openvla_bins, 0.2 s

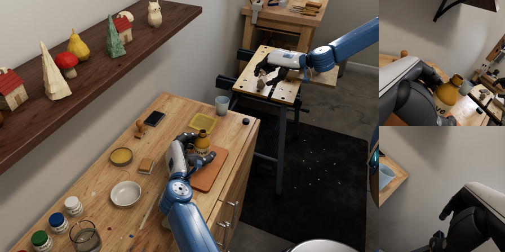R 345 -224 1363, -32 43 85, -79 -61 2, 27, tips 22 32 177, 22 101 178, 9 62 105, -14 57 94, -31 55 85. L 48 74 1047, 66 -16 73, 66 58 -47, 69, tips 22 -22 176, 30 -111 178, 6 -112 178, -18 -112 173, -39 -115 155. Camera 835, 0 -75 -66

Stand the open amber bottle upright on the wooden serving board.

128 128 128 128 128 128 51 128 128 128 128 128 128 128 128 128 128 128 128 128 128 128 120 130 119 128 128 128 133 128 130 128 128 127 127 127 127 128 128 126 128 128 127 128
